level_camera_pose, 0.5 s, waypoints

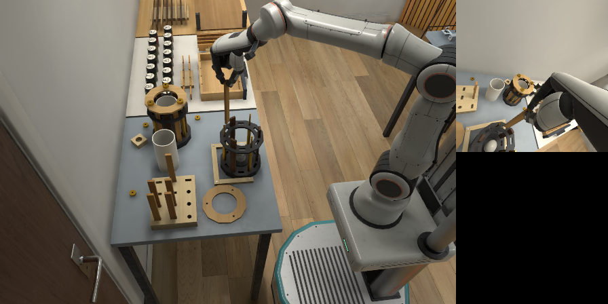R -3 734 905, -4 100 2, -85 -4 53, 0, tips 21 54 176, 23 78 178, 9 64 89, -14 60 80, -31 59 73. Base. Camera 1950, 0 77 64, 100 0 0
R499683476496600502415496553000t500500500i500500500m500500500r500500500l500500500 B500500500

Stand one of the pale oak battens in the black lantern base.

R499688476496600503415495553000t501512496i502489496l501500501
